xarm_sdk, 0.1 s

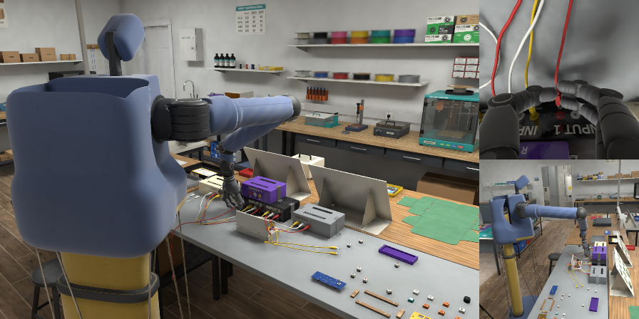R 766 -232 30, 18 -12 -98, 60 80 1, 2, tips 0 -15 159, 15 6 160, -15 13 160. Base. Camera -1071 -642 890, 93 19 -30, 20 -98 -1
arm.set_servo_cartesian([765.6, -232.1, 29.6, 179.2, 12.3, 143.2])
arm.set_gripper_position(10)
arm.move_thumb(0.0, -14.8, 158.8)
arm.move_index(15.2, 5.8, 160.4)
arm.move_middle(-15.2, 13.1, 160.4)
base.move(0.0, 0.0, 0.0)

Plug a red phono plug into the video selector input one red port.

arm.set_servo_cartesian([769.7, -233.7, 30.0, 179.2, 12.3, 143.3])
arm.set_gripper_position(0)
arm.move_thumb(0.0, -12.3, 157.7)
arm.move_index(15.2, 3.8, 159.1)
arm.move_middle(-15.2, 10.5, 158.9)
